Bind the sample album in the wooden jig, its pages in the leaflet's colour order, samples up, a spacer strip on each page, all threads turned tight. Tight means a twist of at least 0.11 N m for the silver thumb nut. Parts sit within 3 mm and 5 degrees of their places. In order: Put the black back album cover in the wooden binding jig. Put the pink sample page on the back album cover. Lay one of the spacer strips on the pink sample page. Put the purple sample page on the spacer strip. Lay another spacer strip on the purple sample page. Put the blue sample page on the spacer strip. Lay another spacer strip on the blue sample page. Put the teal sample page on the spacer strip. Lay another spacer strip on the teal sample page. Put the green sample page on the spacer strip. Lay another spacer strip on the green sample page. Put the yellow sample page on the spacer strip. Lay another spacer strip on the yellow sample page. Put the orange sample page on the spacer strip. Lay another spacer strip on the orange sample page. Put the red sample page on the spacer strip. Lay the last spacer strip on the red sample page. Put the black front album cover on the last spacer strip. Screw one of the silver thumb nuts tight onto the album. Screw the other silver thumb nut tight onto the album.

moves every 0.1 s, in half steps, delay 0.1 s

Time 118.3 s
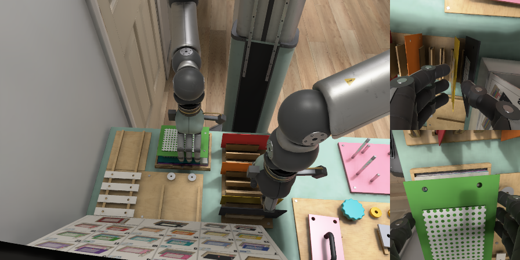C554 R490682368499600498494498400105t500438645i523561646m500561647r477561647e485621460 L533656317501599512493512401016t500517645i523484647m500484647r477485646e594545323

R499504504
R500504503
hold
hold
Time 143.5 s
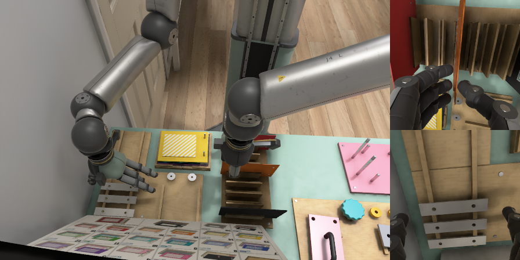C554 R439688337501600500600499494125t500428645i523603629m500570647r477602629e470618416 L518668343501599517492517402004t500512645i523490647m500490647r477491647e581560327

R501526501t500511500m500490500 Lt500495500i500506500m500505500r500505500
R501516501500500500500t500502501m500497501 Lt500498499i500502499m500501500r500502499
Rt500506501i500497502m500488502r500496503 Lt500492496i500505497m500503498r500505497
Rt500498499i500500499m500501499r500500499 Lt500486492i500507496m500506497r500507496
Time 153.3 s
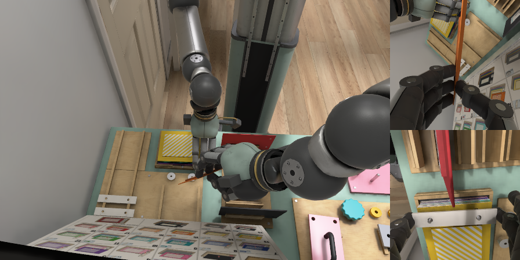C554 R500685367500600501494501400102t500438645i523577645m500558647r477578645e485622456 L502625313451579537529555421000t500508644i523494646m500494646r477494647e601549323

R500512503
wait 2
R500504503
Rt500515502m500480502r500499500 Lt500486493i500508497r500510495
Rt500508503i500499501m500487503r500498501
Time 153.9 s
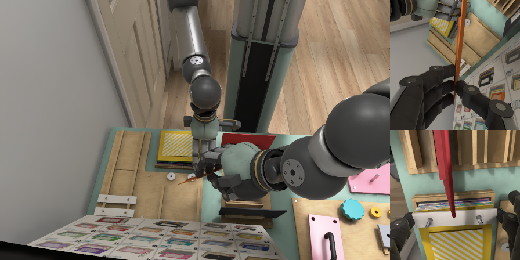C554 R500686367500600501494501400103t500437645i523577645m500558647r477578645e485622456 L502625313451579537529555421000t500508644i523494646m500494646r477494647e601549323

Rt500498502i500498501m500502503r500497501
Rt500489500i500497502m500508501r500497501
Rt500491500m500514499
hold
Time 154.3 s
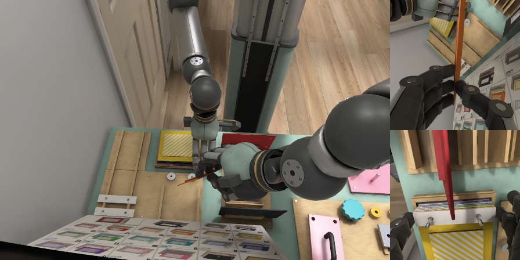C554 R500687367500600501494501400114t500432647i523575646m500563649r477575646e485622456 L502625313451579538529555421000t500508644i523493647m500494646r477494646e601549323

Rt500495499m500508498
hold
hold
hold
hold
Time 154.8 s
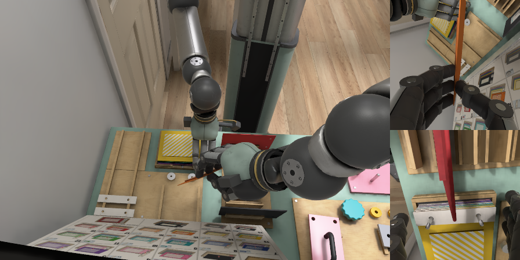C554 R500687367500600501494501400126t500425645i523574647m500574647r477574646e485622456 L502625313451579537529555421000t500508644i523493647m500494646r477494646e601549323

R501484501
R500468500497498500500
R498448493486490500500
R494434483473480502500
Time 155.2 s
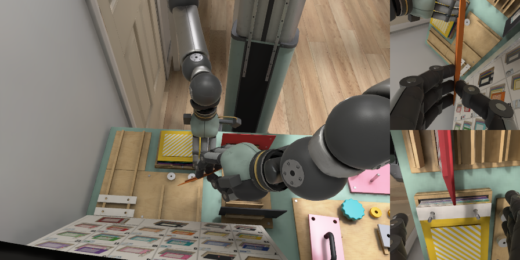C554 R500681366500600497497497400126t500425645i523574647m500574647r477574646e485622458 L502625313451579538529555421000t500508644i523493647m500494646r477494646e601549323

R488434475460464501500
R488442469452452501500
R486442465448448503500 L496504504501500501500i500509496m500508497r500508497
R485444464446450504500 L489512509503500506500
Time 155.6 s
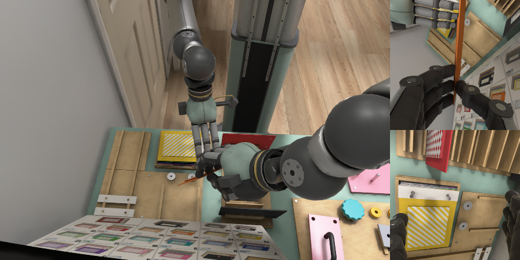C554 R498667359506593464529464411126t500425645i523574647m500574647r477574646e481618468 L501626313451579538528555422000t500508644i523493647m500494646r477494646e600550323

R485446464446454504500 L479524513507498510500
R485446464445458503500 L469532515512498514500
R485446464446462501500 L465538516512498514500
R485448461448466500500 L466536518510498515500
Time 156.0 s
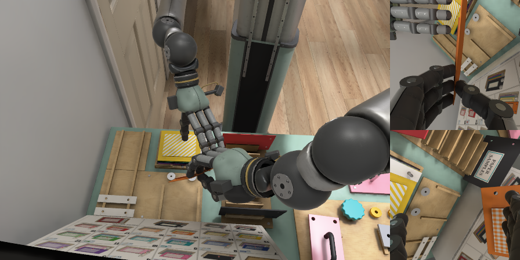C554 R495655350520573434554436446126t500425645i523574647m500574647r477574646e478615476 L495632316444571543524563426000t500508644i523494647m500494646r477494646e597557325

R489456459452472496500 L474526516507500513500
R496470458463480492500 L486514509504500507500
R505490463480492492500 L494504506
R509506470497504492500
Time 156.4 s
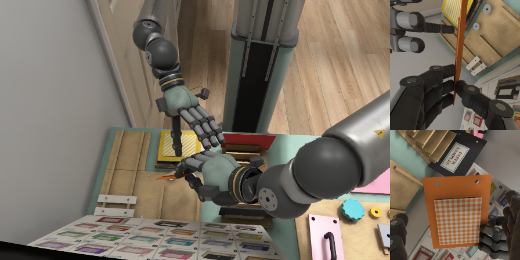C554 R494648340534552422557422474126t500425645i523574647m500574647r477574646e471615473 L491636318440566546520568429000t500508644i523494647m500494646r477494646e594562326

R510508484 L504498501
hold
hold
hold
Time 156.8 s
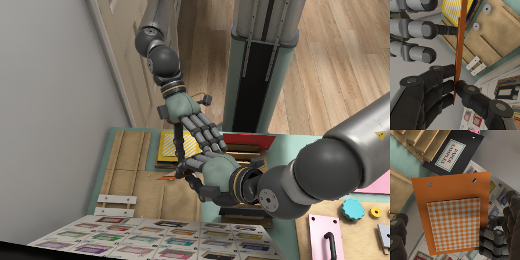C554 R495649338533552421555421472126t500425645i523574647m500574647r477574646e473616471 L491636318440566546520568429000t500508644i523494647m500494646r477494646e594562326

R510510484503500500500t500501500i500498500m500498500r500497501
R516520468504502501500t500505500i500495500m500495500r500494501
R512514476t500508500i500491500m500492500r500491501
R506502494501500501500t500510500i500490500m500490500r500489500
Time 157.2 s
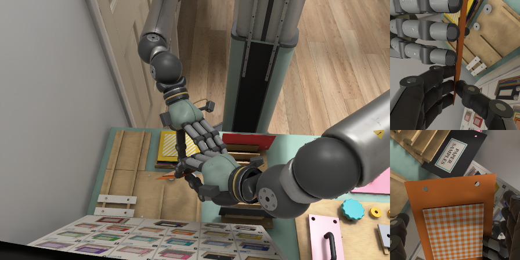C554 R497652333533554422555422470122t500429646i523569647m500569647r477569647e475618467 L491636318440566546520568429000t500508644i523494647m500494646r477494646e594562326

Rt500510499i500490499m500490499r500490499
R502498504t500508499i500497499m500496499r500497499
Rt500503500i500496500m500496500r500497500
Rt500497501i500500501m500500501r500499501
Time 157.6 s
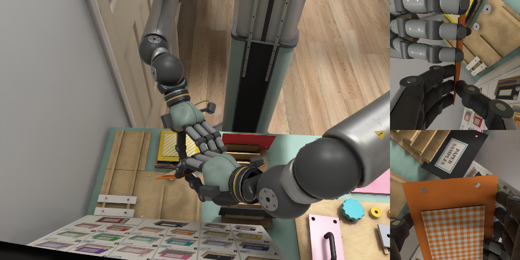C554 R497652333533554422555423470107t500437645i523562646m500561646r477562646e474618466 L491636318440566546520568429000t500508644i523494647m500494646r477494646e595562326

Rt500500502i500497501m500497501r500496501
Rt500506502i500496501m500496501r500496501
hold
Rt500509501i500494500m500494500r500494500
hold
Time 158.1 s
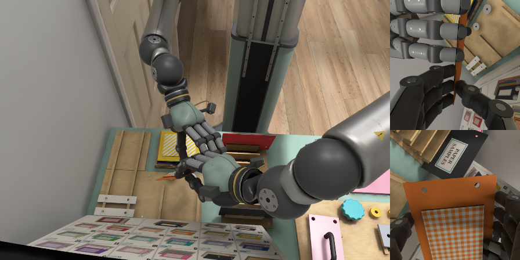C554 R497652333533554422555423470106t500436646i523559647m500559647r477560647e475618466 L491636318440566546520568429000t500508644i523494647m500494646r477494647e594562326

Rm500494501r500493501
Rr500494501 Lt500490495i500507497m500506497r500507497
L500500503t500496498i500502499m500502499r500502499
R500500503 Lt500501500i500499500m500499500r500499500
R497500503 L500500503
Lt500501500i500499500m500499500r500499500
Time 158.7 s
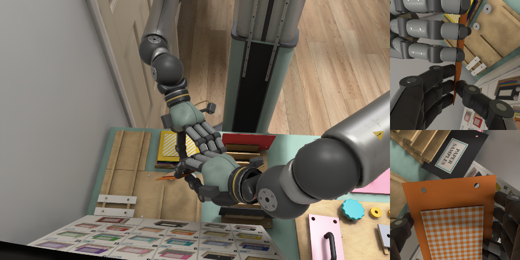C554 R497652333533554422555423469106t500435646i523559647m500559647r477559647e474618467 L491637318440566546520568429000t500509644i523493647m500493646r477493647e594562326

R500500503 L500500503i500499500m500499500r500499500
R500502503 Lt500503500i500497500m500497500r500497500
L502500504t500508500i500493500m500494500r500493500
R500502503 Lt500508500m500493500r500493500
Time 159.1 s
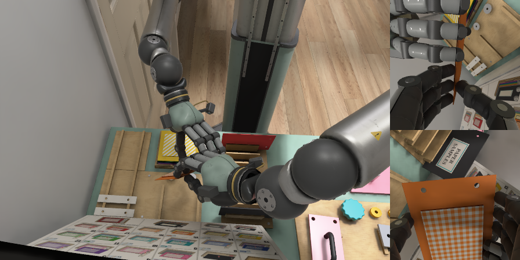C554 R496653334533554422555423469106t500435646i523559647m500559647r477559647e474618467 L490637319440566546520568429003t500511645i523491647m500491646r477491647e594562326

R493510507 L507492498t500506500
R486518512503502500500 L514482494t500502500
R484526526514510500500 L518476492
R487530540527522498500 L520476494
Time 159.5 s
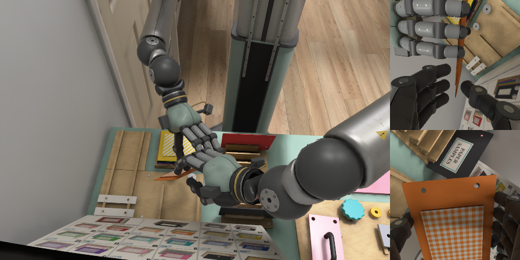C554 R494656335531556423555423467106t500435646i523559647m500559647r477559647e474618469 L492635318440566546520568429015t500517645i523485647m500485647r477485647e596561326

R494530550538530498500 L523488505497504497500
R500526552545536499500 L526502522493508493500
R500524552548540499500 L536518543486512489500
R498524551549540497500 L552526561480518484500
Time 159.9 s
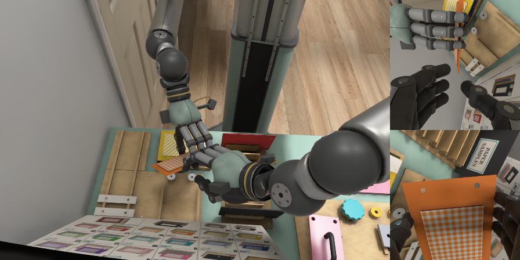C554 R492663346516576437542437434106t500435645i523559647m500559647r477559647e483617472 L497634320444570545520564426015t500517645i523485647m500484647r477485647e601559325

R500528552549538497500 L563532576475524477500
R500532552551538499500 L569536582472526474500e518478495
R500536552551540499500 L570538586471528475500
R497540550548538499500 L570538586471528475500
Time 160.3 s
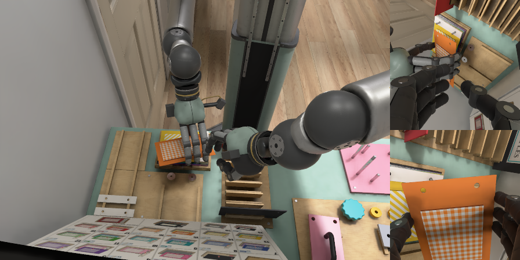C554 R491670358503595468517468407106t500435645i523559647m500559647r477559647e485620466 L512642336465586538514545412015t500517645i523485647m500484647r477485647e607556324

R495536543541532498500 L570536583472526474500
R499532535532526498500 L571538584472526474500
R501528520520514499500 L566534579474526475500
R499524507508506500500 L557530571477522478500e450500500
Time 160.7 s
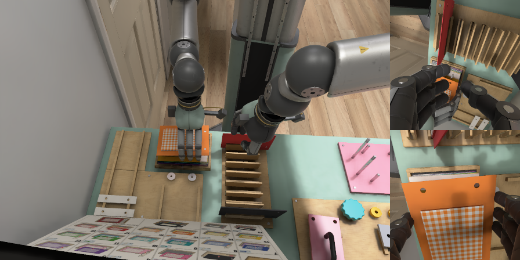C554 R491679367500600495494495400106t500435645i523559647m500559647r477559647e487621460 L528651354488597523502523403015t500517645i523485647m500484647r477485647e602556324

R500514503 L539522551483516483500e458502501
L523512531490510490500e472508504
L512506517e487504502
hold
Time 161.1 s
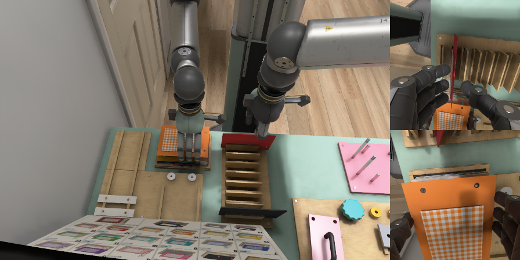C554 R490681368500600497493497400106t500435645i523559647m500559647r477559647e487621460 L536655364500599512493512401015t500517645i523485647m500484647r477485647e596556324

L501498501500500500500
hold
R500500503
R497500503
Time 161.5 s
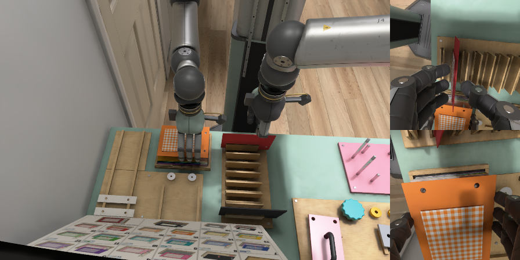C554 R491681368500600497493497400106t500435645i523559647m500559647r477559647e487621460 L536655364501599512493512401015t500517645i523485647m500484647r477485647e596556324

R496502502499498501500
R499504501
R500504503
R501502501
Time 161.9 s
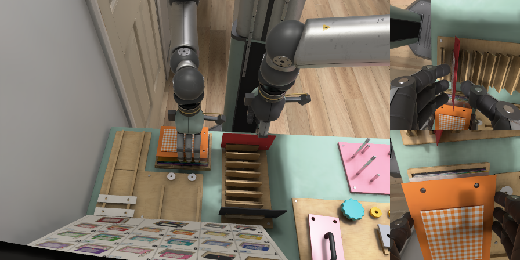C554 R490682368499600496494496400106t500435645i523559647m500559647r477559647e486621460 L536655364501599512493512401015t500517645i523485647m500484647r477485647e596556324

hold
hold
hold
R501502501
R501508501500502500500
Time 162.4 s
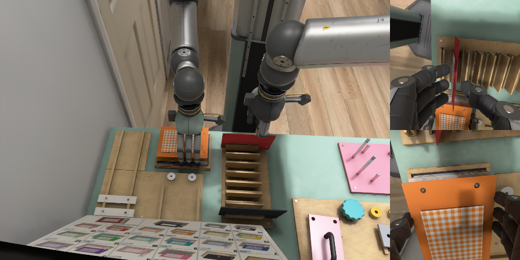C554 R490683368499600496494496400106t500435645i523559647m500559647r477559647e486621460 L536655364501599512493512401015t500517645i523485647m500484647r477485647e596556324

R500512503
R500514503
hold
R501502501i500495501m500496500r500495500
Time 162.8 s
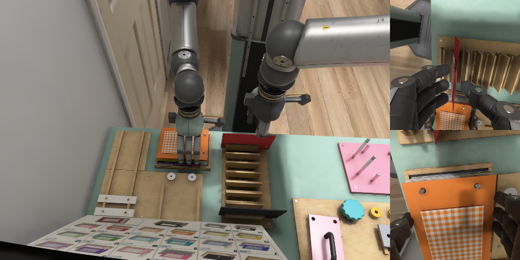C554 R490685368499600497493497400106t500435645i523559647m500559647r477559647e485621460 L536655364501599512493512401015t500517645i523485647m500484647r477485647e596556324

hold
hold
Rt500508502i500496501r500496501
Rt500505502i500503501m500499501r500503501
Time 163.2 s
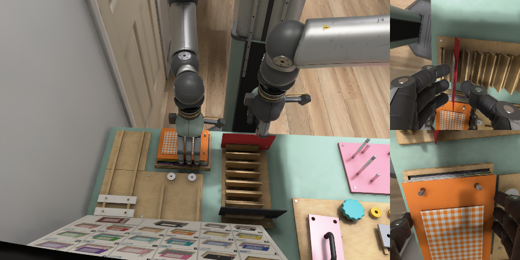C554 R490686368499600497493497400106t500435645i523559647m500559647r477559646e485621460 L536655364501599512493512401015t500517645i523485647m500484647r477485647e596556324

Rt500498501i500513498m500505501r500514498
Rt500495501i500529493m500510501r500529492
Rt500491500i500535486m500512500r500534486
Rt500494499i500526488m500510499r500525488
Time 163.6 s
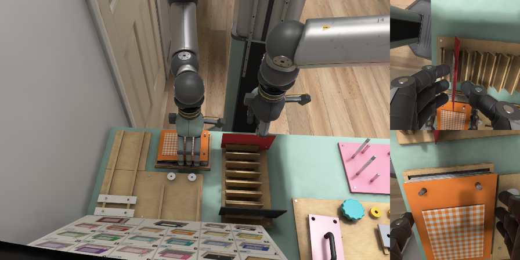C554 R490686368499600497493496400116t500432646i523578644m500566647r477578643e485621460 L536655364501599512493512401015t500517645i523485647m500484647r477485647e596556324

Ri500513491r500515491
Rt500496499i500510492
Rr500504497
R500496500i500505496r500504497 L499500501t500499500i500503499m500502500r500502499
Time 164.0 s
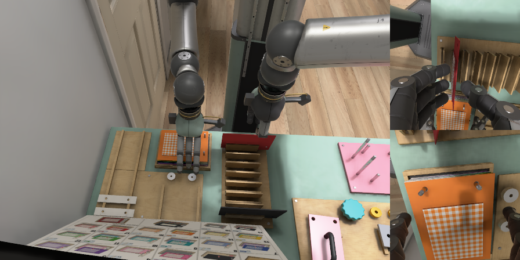C554 R490686368499600497493496400126t500427646i523599632m500574647r477599632e485621460 L536655364501599512493512401015t500517645i523485647m500484647r477485647e596556324

R500484500r500504497 L486504503t500500501i500502499m500501500r500501499
R497472500500496500500 L466508504503500500500t500496499i500504499m500502499r500503499
R480470486500480500500 L438516504506500500500t500499500i500501500m500501500r500501500
R457472470501464501500 L420524506507500498500r500499500
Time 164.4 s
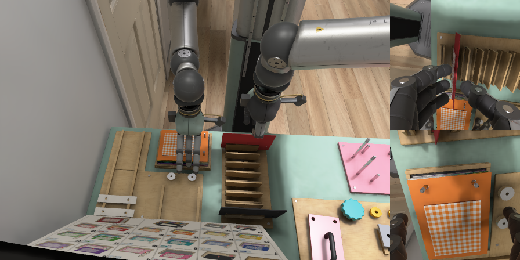C554 R489682367499600496496496400126t500424645i523602629m500574647r477603629e487621459 L531657364501599514493514401012t500516645i523487646m500486646r477486646e589558326

R439482453503448503500 L438536507t500493497i500503499m500503499r500502499
R431494448503440503500 L472542509503500500500t500499500i500501500m500501500r500500501
R431498445503438503500 L493538507t500498500r500501500
R431498445503436506500 L502528507t500495498i500503499m500503499r500503499
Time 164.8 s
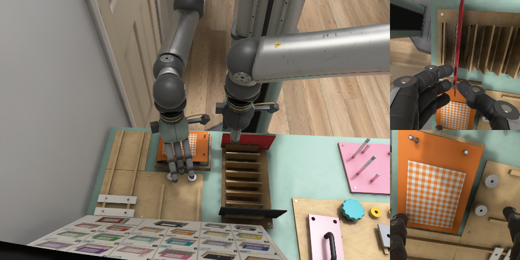C554 R475679357500600498536498407126t500424645i523602629m500574646r477603629e491623444 L519665366502598518493518402008t500513644i523489646m500487646r477487646e580564329

R431498445502436504500 L504512504t500501501i500499500m500500501r500501500
R427498447503436503500 Lt500499500i500501500m500501500r500501500
R429498447503438503500 Lt500496499i500502500m500502500r500502500
R428496445501436501500 Lt500501501i500499501m500501500r500499501
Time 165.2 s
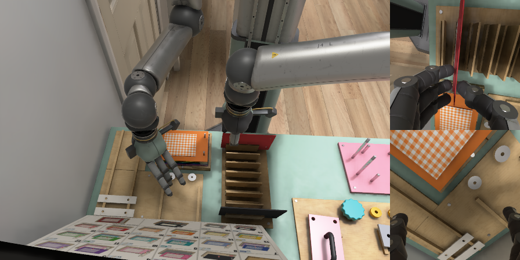C554 R459679344498600500576501435126t500424645i523602629m500574646r477603629e485622427 L520668366501598518493518402006t500512644i523489646m500488646r477488646e581565329

R428496445501436499500 Lt500502501m500500501r500500501
R429498447501438499500 Lm500499501
R438508452500446500500 Lm500499500
R448516462499454499500
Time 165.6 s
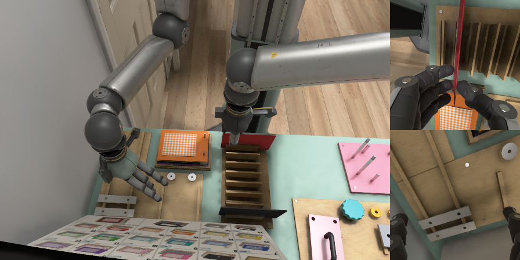C554 R444679332499600501597501478126t500424645i523602629m500574646r477603629e473617411 L520668366501598518493518402007t500512644i523489647m500488647r477488647e581565329

R471524481500474497500
R491526495498492496500
R501516501
hold
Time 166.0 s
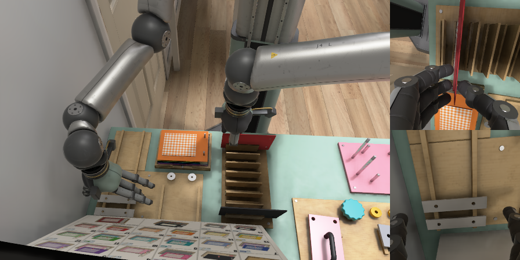C554 R438685328502600500600498494126t500424645i523602629m500574646r477603629e466614407 L520668366501598517493518402007t500513645i523489647m500488646r477488647e581565329

hold
L501500501
hold
hold
R503496503
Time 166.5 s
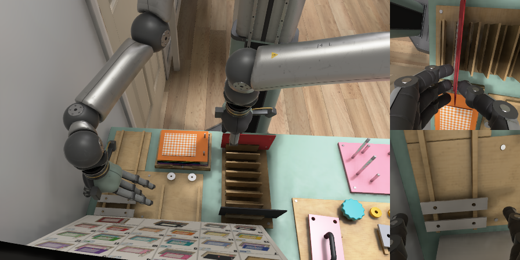C554 R438685327502600500600498494126t500424645i523602629m500574646r477603629e466614408 L520668366501598518493518402007t500513645i523489647m500488646r477488647e581566329

R504496501 L503498500
hold
hold
hold
R500512503t500504500m500496500 Lt500497500i500504500m500503500r500504500
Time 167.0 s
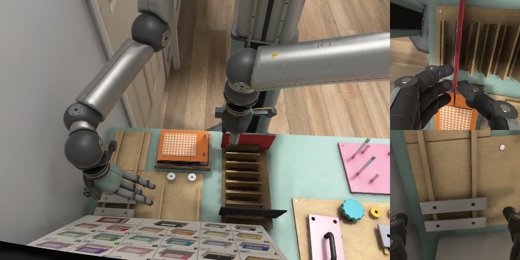C554 R438685327502600500600498494126t500424645i523602629m500574646r477603629e467614408 L520668366501598518493518402007t500513645i523489647m500488646r477488647e581565329

R500526503t500507500m500493500 Lt500496500i500505500m500505500r500506500
R502530504t500510500m500490500 Li500506500
R503526503t500510499m500490500 Lt500496500i500505499m500505500r500505499
R501514501499500501500t500508499m500496500 Lt500499500i500501499m500501500r500501499
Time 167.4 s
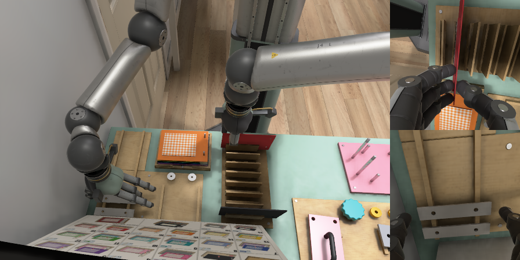C554 R438691328502600500600498494115t500432646i523602629m500565647r477603629e464614408 L520668366501598517493518402000t500510645i523493647m500492647r477493647e581565329

R503504500t500501499m500496500 Lt500494497i500503498m500502499r500504498
Rt500495500m500498500 Lt500488494i500506497m500505497r500507497
Rt500502502i500498502m500487502r500498502 Lt500484491i500509496m500507496r500509496
Rt500513503i500495504m500475501r500495504 Lt500485492
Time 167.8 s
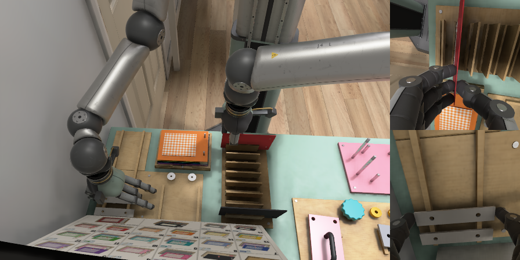C554 R438692328501600500600499494110t500433645i523602629m500561647r477603629e463613408 L520668366501598517493518402000t500509644i523494646m500494646r477494646e581565329

Rt500521503i500494505m500468500r500494505 Lm500507497
Rt500520502i500494505m500472499r500494505 Lt500486493
Rt500519502i500494505m500474500r500494505
R501496501t500516502i500493505m500478500r500494505 L501496501
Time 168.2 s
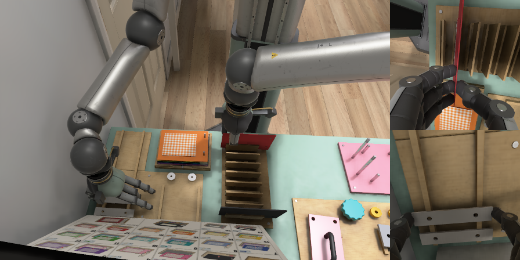C554 R438692328501600500600499494104t500435646i523596634m500557647r477597634e463613408 L520668366501598518493518402000t500508644i523494646m500494646r477494646e581565329

R501484501t500514501i500493505m500480500r500493505 L503484500
R506468503500502500500t500511501i500493504m500484500 L503466497501500501500
R524452515500514500500t500509501i500493504m500486501 L501438490511500500500
R545446529501528501500t500507501i500493504m500489501r500497502 L501412484521500498500e516444480
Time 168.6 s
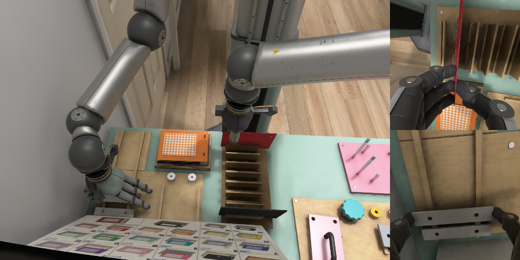C554 R439688328502600499600498492105t500435645i523588640m500558647r477589640e468615410 L520663365501598519493519402000t500508644i523494646m500494646r477494646e583562328

R569462544502546504500t500505501i500494503m500492501 L501392484518500498500e511414477
R588480553500560508500t500504501i500498501m500494501r500499500 L499384477513498501500e509402479
R596490558500566508500t500503501i500503498m500496501r500503498 L488404455510490507500e531426485
R593492558499566507500i500507496r500505497 L477434426512478514500e551466490
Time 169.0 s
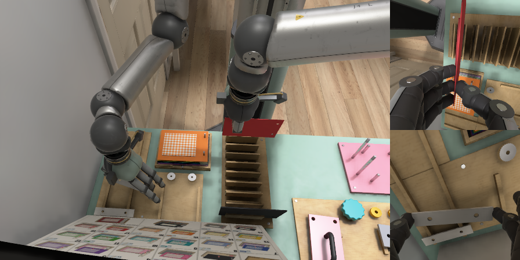C554 R454681338497600500590503456106t500434645i523582643m500558647r477587641e482622424 L519640360500595531494531405000t500508644i523494646m500494646r477494646e587544323

R595492557499566504500t500506502i500507496m500490501r500502498 L468456400515468519500e558490494
R595492557497566503500t500512502i500503498m500482501r500502499 L463470388515462522500
R593492556497564500500t500518503i500498501m500472500r500501499 L465476386516462524500
R593492558496564499500t500520502i500494503m500470499r500502499 L463476391516462524500
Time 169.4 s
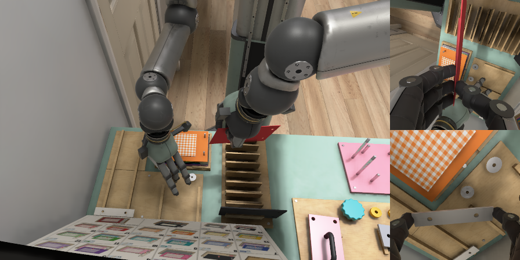C554 R475679350493600500557504418105t500435645i523588639m500558647r477589640e485623441 L511631338478590538512541410000t500508644i523494646m500494646r477494646e598544322

R591492556496564496500t500520502i500494504m500470499r500501499 L466478402513464521500
R586494557496564493500t500519502i500494503m500472500r500499500 L470480413510468518500
R576494550497556492500t500515502i500494503m500477500 L479486438506478514500
R565498542500546492500t500511502m500482501r500496503 L486492462504486510500
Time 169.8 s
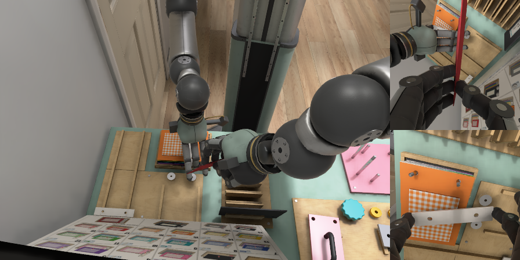C554 R494678362496600500512500401104t500436645i523582643m500557647r477589640e484622453 L503626316456581538527553419000t500508644i523494646m500494646r477494646e601547323

R539508526500528494500t500508501m500487501r500493504 L493496485
R516518510500512497500t500507501i500498501m500488501r500494503
R503514503t500510502m500484501r500499500 L500498503
Rt500514502m500479501r500499500
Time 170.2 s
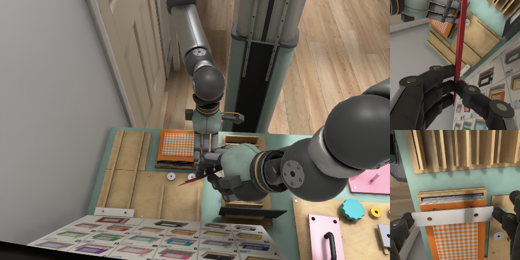C554 R502680367499600500493500400105t500435645i523578645m500558647r477583643e484622455 L502626313452579538528555421000t500508644i523494646m500494646r477494646e600548323

Rt500516502m500476500r500497501 L500498503500498500500
Rt500517502m500475500
R501500501t500517502m500473500r500495502
Rm500474500
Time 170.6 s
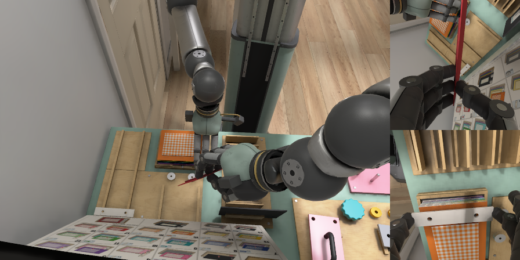C554 R502680367500600500494500400104t500435645i523578645m500557647r477580644e484622456 L502625313451579537529555422000t500508644i523494646m500494646r477494646e601548323

R496502502 L501498501
R493502504t500516502m500475500
R496504504
R499504501t500515502m500476500
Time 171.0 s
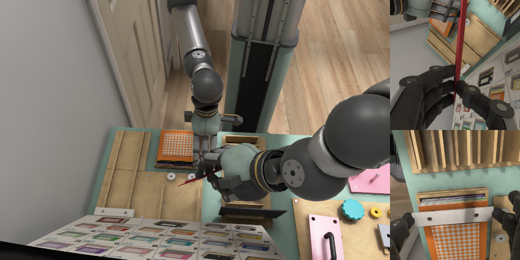C554 R501681367500600500494500400104t500435645i523578645m500557647r477578645e484622456 L502625313451579537529555422000t500508644i523494646m500494646r477494646e601548323

R499502501m500477500
hold
hold
R500504503
R500508503
